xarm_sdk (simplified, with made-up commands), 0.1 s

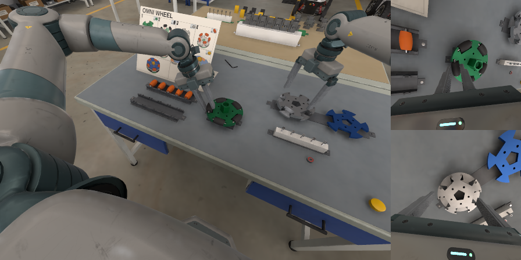R 777 -114 78, 0 0 -100, -70 -72 0, 128. L 570 200 61, 13 -39 -91, 28 -87 41, 25. Base. Camera 123 35 525, 54 27 -80, 45 -89 0
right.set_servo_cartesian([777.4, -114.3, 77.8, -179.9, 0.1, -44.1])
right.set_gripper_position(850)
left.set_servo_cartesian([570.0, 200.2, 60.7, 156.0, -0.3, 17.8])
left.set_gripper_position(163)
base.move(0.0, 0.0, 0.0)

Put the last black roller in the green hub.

left.set_servo_cartesian([570.6, 199.8, 52.5, 155.9, -0.3, 17.8])
left.set_gripper_position(0)
